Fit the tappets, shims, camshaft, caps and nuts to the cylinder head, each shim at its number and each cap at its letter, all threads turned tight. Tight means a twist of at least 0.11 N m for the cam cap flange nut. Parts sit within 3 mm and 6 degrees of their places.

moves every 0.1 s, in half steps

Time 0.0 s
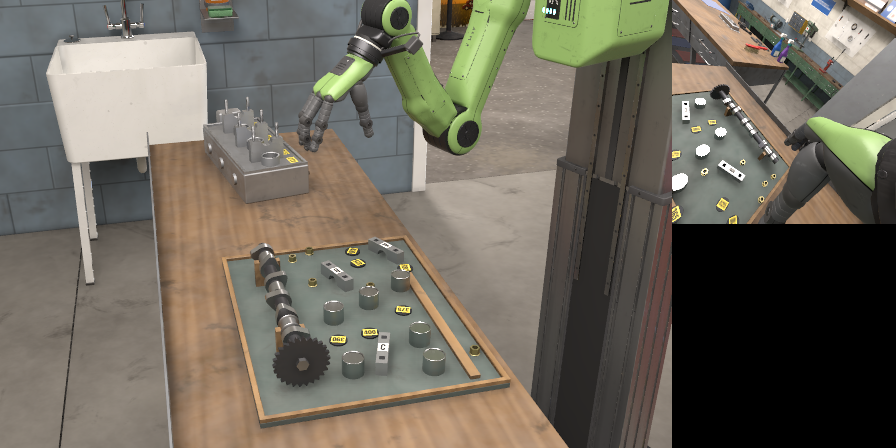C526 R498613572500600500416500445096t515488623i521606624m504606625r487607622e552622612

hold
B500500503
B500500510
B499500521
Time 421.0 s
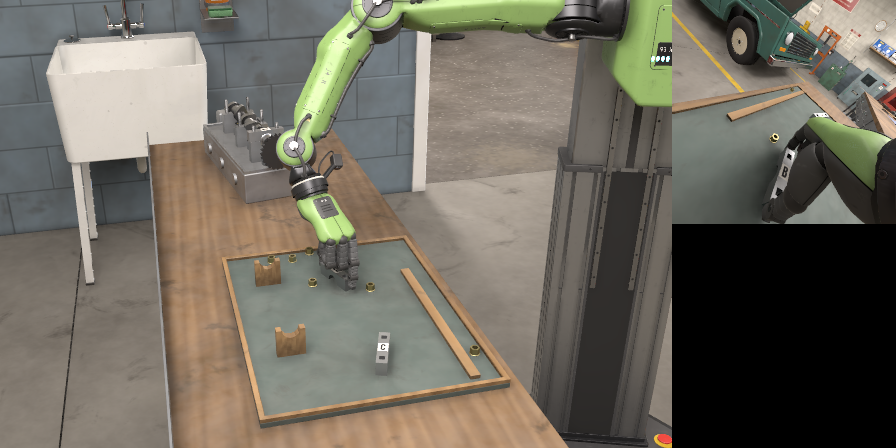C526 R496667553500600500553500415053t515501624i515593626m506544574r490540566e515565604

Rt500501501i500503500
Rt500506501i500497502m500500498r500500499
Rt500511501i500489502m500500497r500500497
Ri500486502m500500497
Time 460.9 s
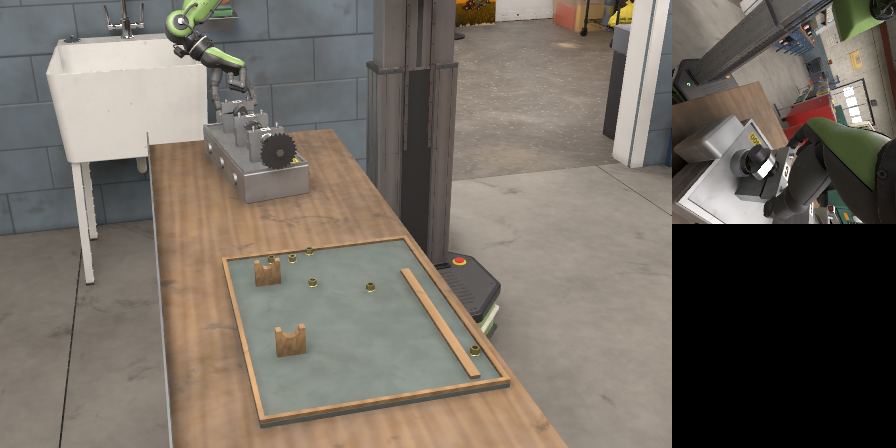C526 R435640718517587453594500535051t515504625i515594626m506546563r490543556e450557766

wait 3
Rt502507501i500493501
Rt500501500i500499500
Rt500499500i500501500
Rt500497500i500503500
Rt500496500i500503500
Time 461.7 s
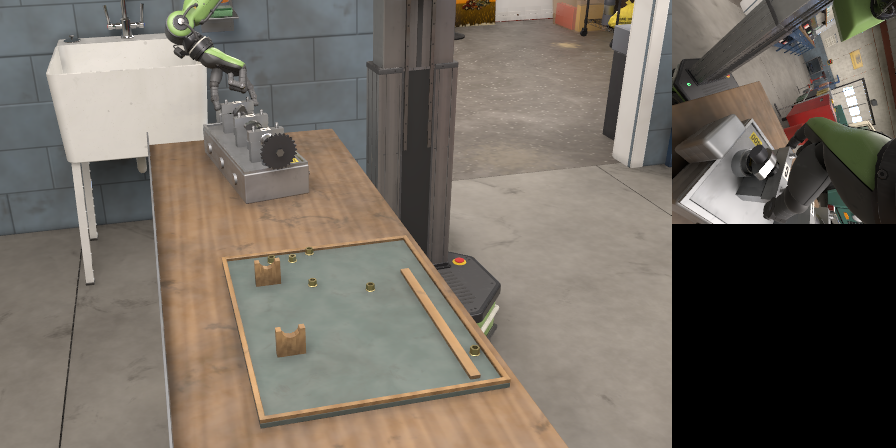C526 R435640718517587453594500534054t514502625i515597626m506546563r490543556e450557766

Rt500496500i500503500
Rt500494500m500499503r500499503
Ri500499500m500498507r500498506
Ri500499500m500498507r500497507
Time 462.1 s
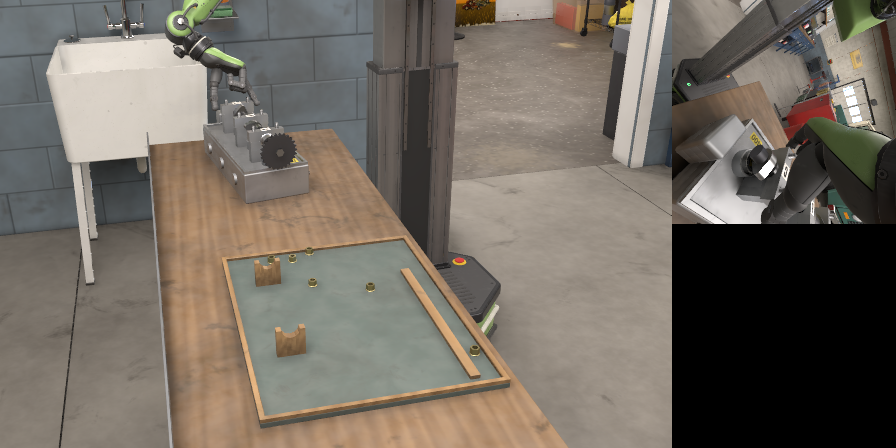C526 R435640718517587453594500534061t514496625i515600625m506545564r490542557e450557766

Rt501499500m500499507r500498506
Rm500500505r500499504
hold
Rm500500502r500500502
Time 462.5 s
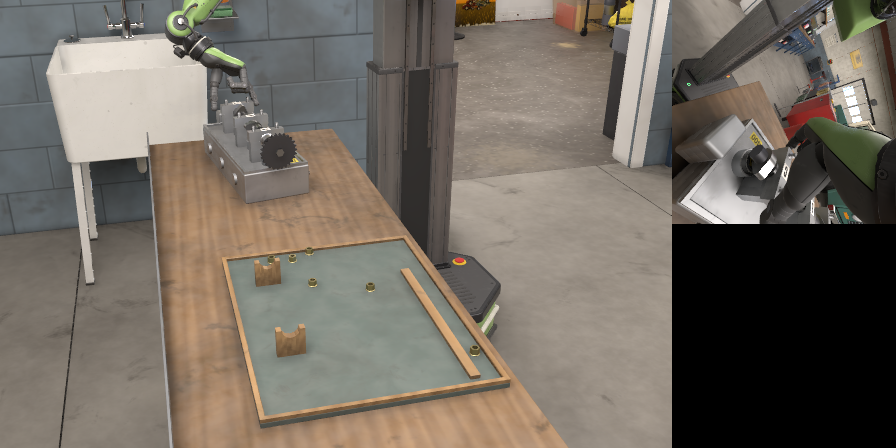C526 R435640718517587453594500534062t515495625i515599626m506543573r490540565e450557766

R500496500
R500484500e500486500
R500468500e501468498
R503454500e501458498
